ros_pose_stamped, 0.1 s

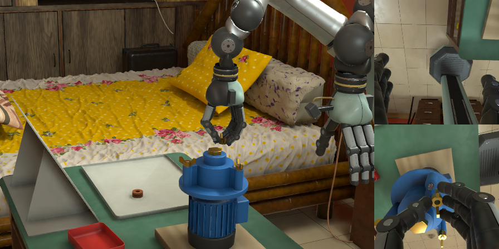R 538 -150 279, 0 -1 -100, -100 9 0, 13, tips 0 -15 145, 23 10 145, 0 15 148, -23 9 145. L 449 214 338, 0 0 -100, 0 -100 0, 126, tips 0 76 145, 23 -74 147, 0 -74 147, -23 -74 147. Base. Camera 1162 1165 781, -35 -88 -31, -93 37 2
right_pose: {position: {x: 0.5383, y: -0.1497, z: 0.2793}, orientation: {x: 0.676, y: -0.737, z: 0.004, w: 0.004}}
right_gripper: {position: 0.0129}
right_thumb: {thumb_x: 0.0000, thumb_y: -0.0153, thumb_z: 0.1447}
right_index: {index_x: 0.0230, index_y: 0.0100, index_z: 0.1452}
right_middle: {middle_x: 0.0000, middle_y: 0.0153, middle_z: 0.1475}
right_ring: {ring_x: -0.0230, ring_y: 0.0087, ring_z: 0.1454}
left_pose: {position: {x: 0.4486, y: 0.2137, z: 0.3382}, orientation: {x: 1.000, y: 0.000, z: -0.002, w: 0.000}}
left_gripper: {position: 0.1261}
left_thumb: {thumb_x: 0.0000, thumb_y: 0.0757, thumb_z: 0.1449}
left_index: {index_x: 0.0230, index_y: -0.0740, index_z: 0.1466}
left_middle: {middle_x: 0.0000, middle_y: -0.0740, middle_z: 0.1466}
left_ring: {ring_x: -0.0230, ring_y: -0.0740, ring_z: 0.1466}
base: {forward: 0.0000, left: 0.0000, turn_left: 0.000}

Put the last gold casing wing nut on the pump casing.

right_pose: {position: {x: 0.5387, y: -0.1506, z: 0.2747}, orientation: {x: 0.677, y: -0.736, z: 0.003, w: 0.003}}
right_gripper: {position: 0.0003}
right_thumb: {thumb_x: 0.0000, thumb_y: -0.0077, thumb_z: 0.1416}
right_index: {index_x: 0.0230, index_y: 0.0090, index_z: 0.1450}
right_middle: {middle_x: 0.0000, middle_y: 0.0035, middle_z: 0.1435}
right_ring: {ring_x: -0.0230, ring_y: 0.0075, ring_z: 0.1451}
left_pose: {position: {x: 0.4486, y: 0.2132, z: 0.3384}, orientation: {x: 1.000, y: 0.000, z: -0.001, w: 0.000}}
